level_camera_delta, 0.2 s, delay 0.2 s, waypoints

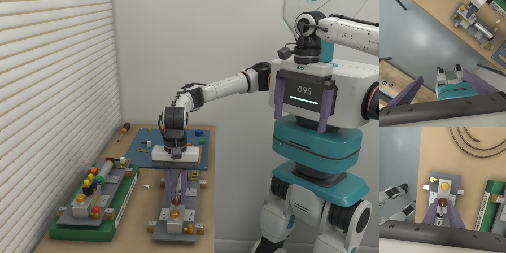R -42 580 869, 0 100 0, -100 0 7, 29. L 303 340 891, 0 100 0, -65 0 76, 128. Base. Camera 664, 0 37 93, 100 0 0

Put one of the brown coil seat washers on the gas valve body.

R500520500500501500471 L500500500 B500500500
